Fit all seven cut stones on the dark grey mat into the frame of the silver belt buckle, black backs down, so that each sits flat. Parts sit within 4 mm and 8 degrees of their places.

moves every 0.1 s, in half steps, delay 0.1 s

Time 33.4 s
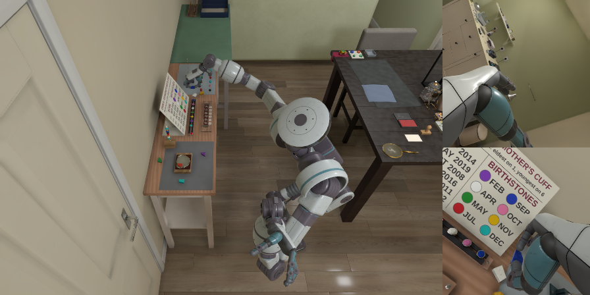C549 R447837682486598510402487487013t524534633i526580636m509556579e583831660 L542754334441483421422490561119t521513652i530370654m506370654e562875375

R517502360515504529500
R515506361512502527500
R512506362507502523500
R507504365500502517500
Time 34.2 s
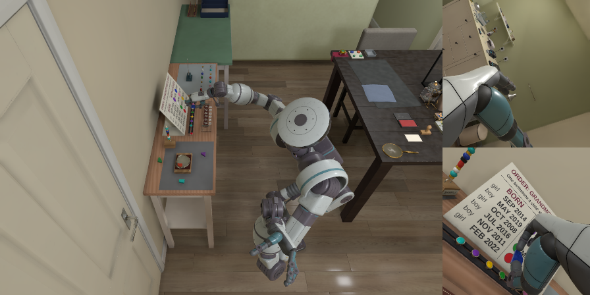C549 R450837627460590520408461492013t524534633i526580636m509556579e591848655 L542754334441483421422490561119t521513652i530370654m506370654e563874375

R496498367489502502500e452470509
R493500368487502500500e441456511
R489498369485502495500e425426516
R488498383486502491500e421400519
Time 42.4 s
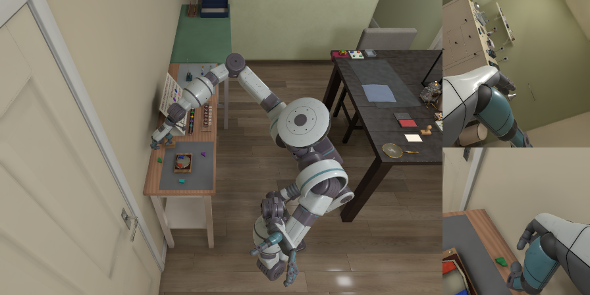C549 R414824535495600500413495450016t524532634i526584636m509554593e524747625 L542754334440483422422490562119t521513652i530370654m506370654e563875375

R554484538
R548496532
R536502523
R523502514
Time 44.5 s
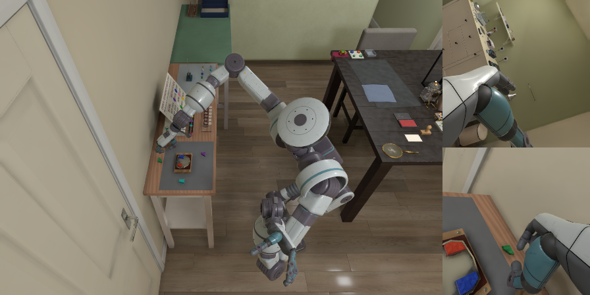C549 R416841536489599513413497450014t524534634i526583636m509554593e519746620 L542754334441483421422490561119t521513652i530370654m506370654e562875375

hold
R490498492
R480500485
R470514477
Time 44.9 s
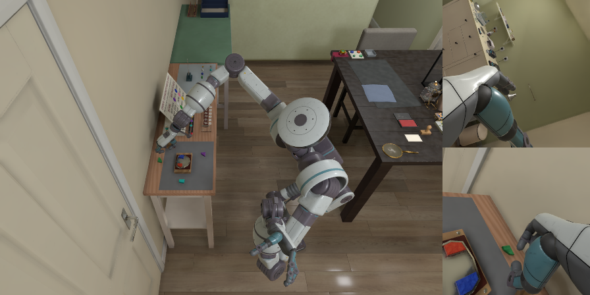C549 R415840535489599513413496450014t524534634i526583636m509554593e518746617 L542754334441483421422490561119t521513652i530370654m506370654e562875375

R464532475
R473550480
R485556488
R495546496
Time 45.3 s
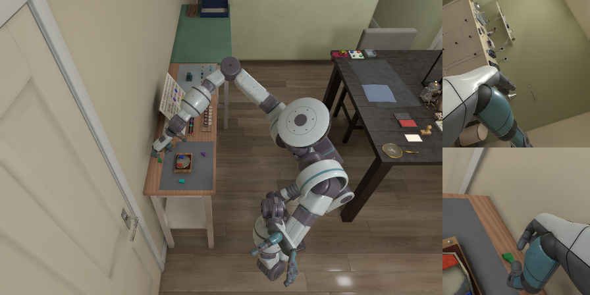C549 R409848531489599513413497450014t524534634i526583636m509554593e511748611 L542754334441483421422490561119t521513652i530370654m506370654e562875375

R498530499
R500516500
hold
hold
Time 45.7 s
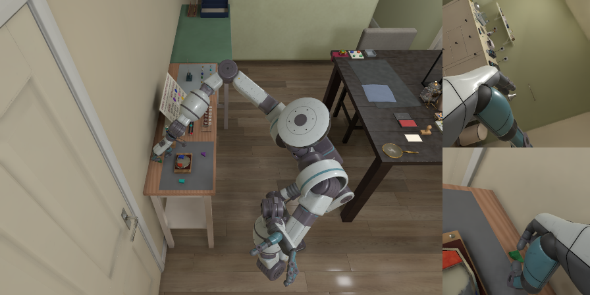C549 R408854530489599513413497450014t524534634i526583636m509554593e509750610 L542754334441483421422490561119t521513652i530370654m506370654e562875375

hold
R499500502502502501500
R495504502502504501500
R492508504500506500500
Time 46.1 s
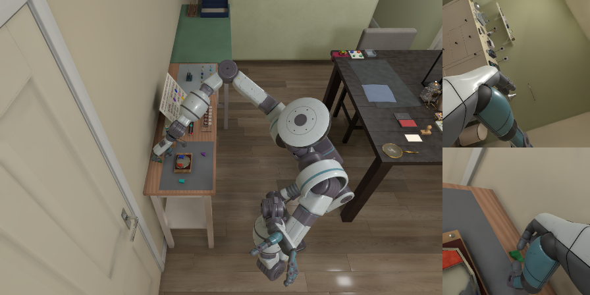C549 R408854531489598514413497451014t524534634i526583636m509554593e509750610 L542754334441483421422490561119t521513652i530370654m506370654e562875375

R492510504500508500500
R494508504500506500500
R495506502500504500500
R495506502
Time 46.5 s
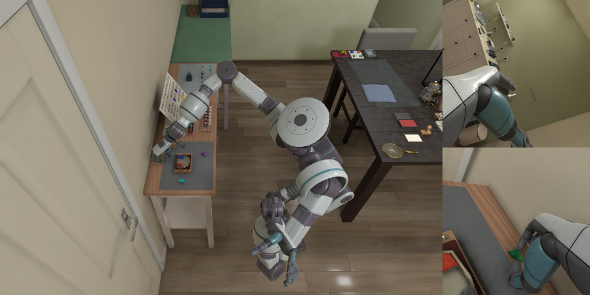C549 R407856532489598514411497455014t524534634i526583636m509554593e508751609 L542754334441483421422490561119t521513652i530370654m506370654e562875375

hold
R497504501
R496504501
R496504501
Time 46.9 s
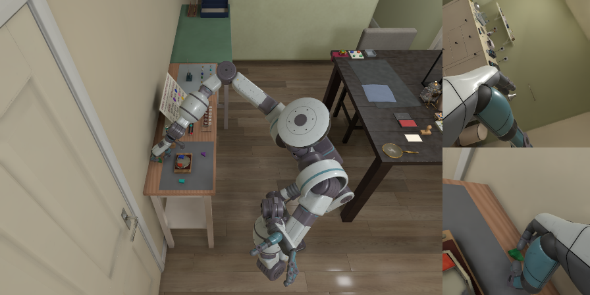C549 R406857532489598514410497456014t524534634i526583636m509554593e507751609 L542754334441483421422490561119t521513652i530370654m506370654e562875375

R496504501
R496504501
R496504501
R496506501
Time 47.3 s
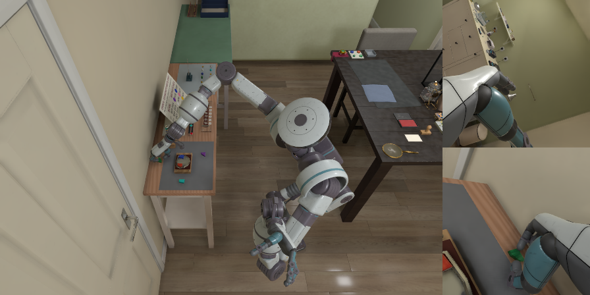C549 R405857532489598514410497456014t524534634i526582635m509554593e507752608 L542754334441483421422490561119t521513652i530370654m506370654e562875375

R495506502
hold
R497504501
R497506501
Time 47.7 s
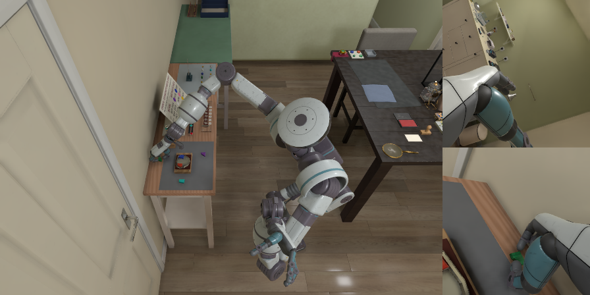C549 R404858532489598514410497456014t524534634i526583636m509554593e507752608 L542754334441483421422490561119t521513652i530370654m506370654e562875375

R496504501
R496504501
R496504501
R497504501
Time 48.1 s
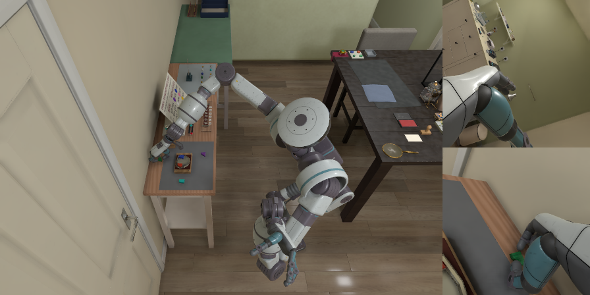C549 R403859532489598514410497456014t524534634i526583636m509554593e506753607 L542754334441483421422490561119t521513652i530370654m506370654e562875375

R496504501
R496504501
R500500500t500499500
R499500502
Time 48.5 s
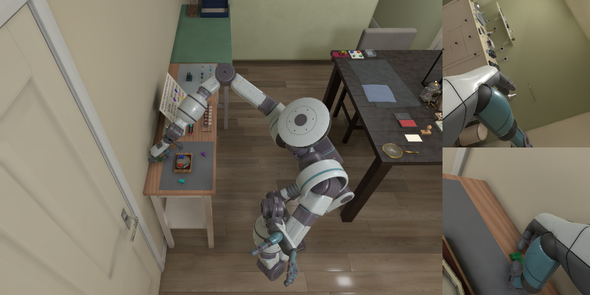C549 R403859532490598514410497456014t524534633i526583636m509554593e506753607 L542754334441483421422490561119t521513652i530370654m506370654e563875375

hold
hold
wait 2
R489502494t501500500
R482504492
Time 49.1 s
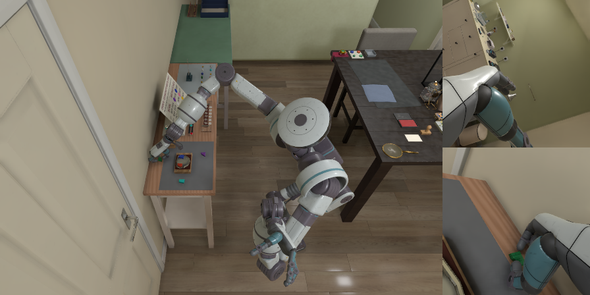C549 R402859532489598514410497456014t524534633i526583636m509554593e505753607 L542754334441483421422490561119t521513652i530370654m506370654e562875375

R484512492
R493516495t500502500i500498500
R498516499t500505500i501496500
hold
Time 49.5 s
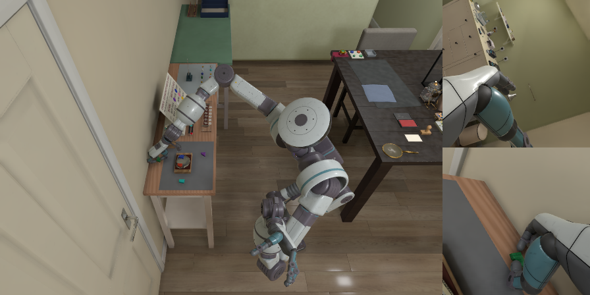C549 R400860531489598514411496456011t524535633i526580635m509554593e504754605 L543754334441483421422490561119t521513652i530370654m506370654e563875375

R499516502i500496501
Rt500498501i499501501
Rt500501499i500498499m500500499
Rt501504498i501495498m500499496
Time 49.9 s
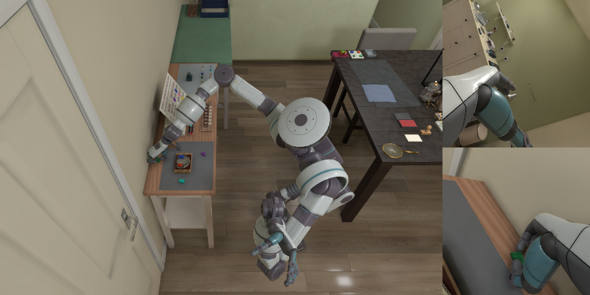C549 R400860531489598513411496456009t524537632i526579634m509554593e504754605 L542754334441483421422490561119t521513652i530370654m506370654e563875375

Rt501506498i501493498
Rm500500496
Rt501507498m500500496
Ri501493498m500500496
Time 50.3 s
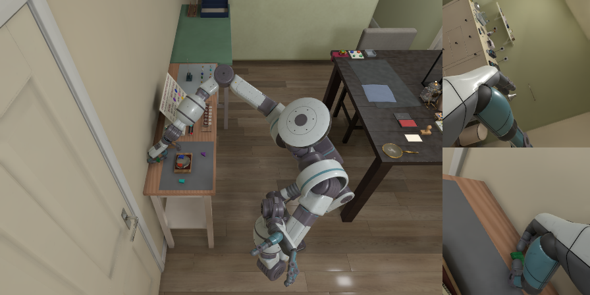C549 R400860531489598513411496455009t524537632i526578634m509554587e504754605 L542754334441483421422490561119t521513652i530370654m506370654e563875375

Rm500500496
hold
Rt501505499i501494499m500500498
R501510503t500502500i500498500m500500501
R499508502t500499500i500501500m500500502
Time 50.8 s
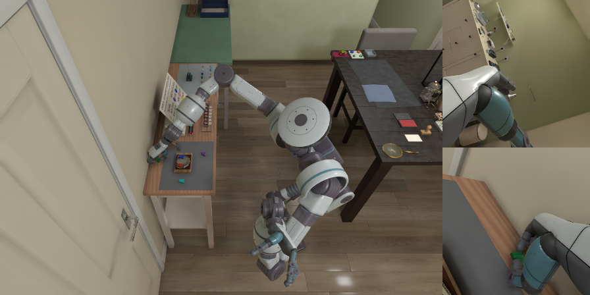C549 R400860531489598514411496456009t524537632i526578634m509554584e504754605 L542754334441483421422490561119t521513652i530370654m506370654e563875375

R499504502
R502498501t500498500i500502500
R513492500
R523486500501500498500
R532484500i499501500m500500502
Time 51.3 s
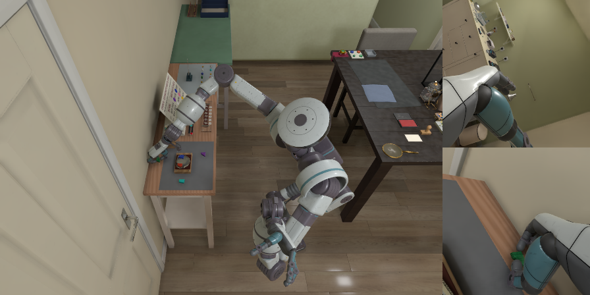C549 R402859531489598514410497456011t524535632i526580634m509554585e505752606 L542754334441483421422490561119t521513652i530370654m506370654e562875375

R532482500t500499501i499502501m500500505
R532486500m500500506
R528486499
R520492498m500500503
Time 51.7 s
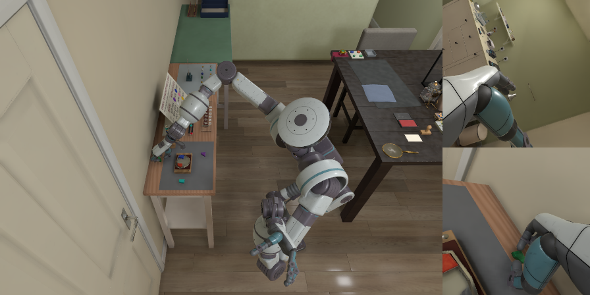C549 R408856531489598514411497455013t524534633i526582635m509554591e509750610 L542754334441483421422490561119t521513652i530370654m506370654e562875375

hold
hold
hold
hold
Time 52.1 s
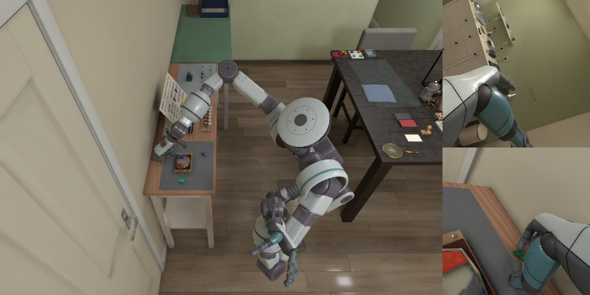C549 R410855531490598514411497455013t524534633i526582635m509554593e509750610 L542754334441483421422490561119t521513652i530370654m506370654e562875375

R500490500t501498500i500502500
R500476500
R502456501t500499500i500501500
R503442503498500499500
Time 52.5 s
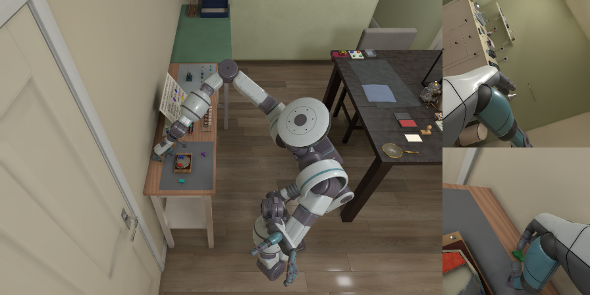C549 R410852531490598514411497455015t524533633i526584635m509554593e511748611 L542754334441483421422490561119t521513652i530370654m506370654e562875375

R506424506492500497500
R511410510487500494500
R519400519482500492500
R529400525480500491500
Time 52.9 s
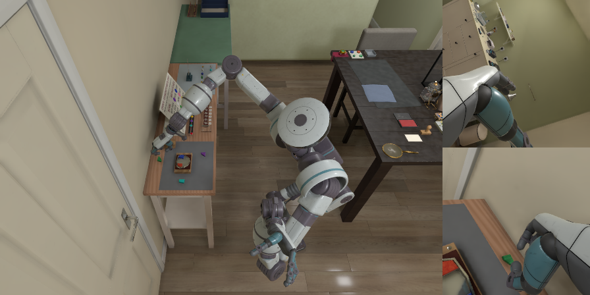C549 R412835532492599508411497456015t524533633i526584635m509554593e519744618 L542754334441483421422490561119t521513652i530370654m506370654e563875375

R543424534484500492500
R554452540
R554480538497500497500
R548494532
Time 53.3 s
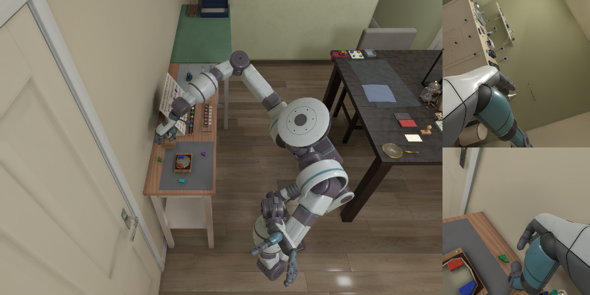C549 R421821539496600499410496456015t524533633i526584635m509554593e530747631 L542754334440483422422490562119t521513652i530370654m506370654e563875375

R536504525
R524502517
R512502508
hold
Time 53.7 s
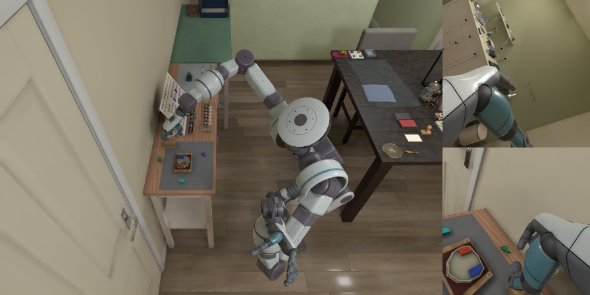C549 R428821544496600498410496456015t524533633i526584635m509554593e535750636 L542754334441483421422490561119t521513652i530370654m506370654e563875375

hold
hold
R489504494t500501500i500499500
R477508488t500503499i500497499m500500499
